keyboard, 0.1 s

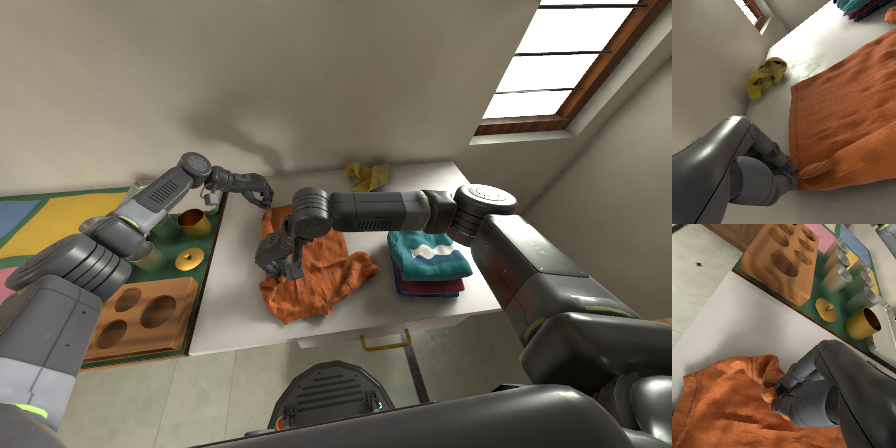R -128 496 257, 10 100 -1, -99 10 5, 0, tips 15 42 125, 21 53 126, 2 49 126, -13 47 122, -27 49 109. L -221 516 508, 18 98 9, -88 20 -43, 0, tips 14 -40 125, 21 -52 126, 3 -50 125, -13 -47 122, -27 -49 109. Base. Head -8 48. Camera 1383, 0 77 64, 100 -1 0

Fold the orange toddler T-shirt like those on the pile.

R> d1 f5 L> d1 f2 s1
